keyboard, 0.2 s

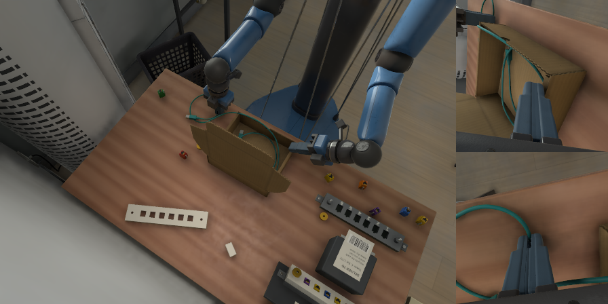R -38 927 572, 0 100 0, 83 0 -56, 2. L 204 864 395, -72 60 36, 53 80 -27, 0. Base. Camera 944, -1 92 40, 100 1 0

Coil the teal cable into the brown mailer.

R> a5 r39 s9 k1 e12 x2
